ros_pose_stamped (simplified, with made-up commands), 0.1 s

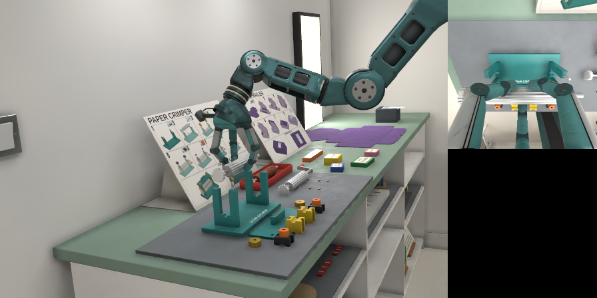R 599 -47 1014, 0 0 -100, -84 -55 0, 31, tips 0 -20 151, 18 10 150, -26 15 153. Base. Camera 560 1089 1277, 6 -98 -19, -100 -4 -7
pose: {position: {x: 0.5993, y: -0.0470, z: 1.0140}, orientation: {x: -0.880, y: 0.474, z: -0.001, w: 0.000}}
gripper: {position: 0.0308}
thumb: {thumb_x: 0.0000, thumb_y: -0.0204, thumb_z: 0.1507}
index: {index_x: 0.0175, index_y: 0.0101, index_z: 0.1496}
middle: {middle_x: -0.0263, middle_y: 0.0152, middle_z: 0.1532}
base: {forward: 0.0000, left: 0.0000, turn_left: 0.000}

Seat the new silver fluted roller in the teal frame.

pose: {position: {x: 0.5994, y: -0.0470, z: 1.0119}, orientation: {x: -0.880, y: 0.474, z: 0.000, w: 0.001}}
gripper: {position: 0.0160}
thumb: {thumb_x: 0.0000, thumb_y: -0.0136, thumb_z: 0.1474}
index: {index_x: 0.0090, index_y: 0.0050, index_z: 0.1451}
middle: {middle_x: -0.0059, middle_y: 0.0037, middle_z: 0.1441}
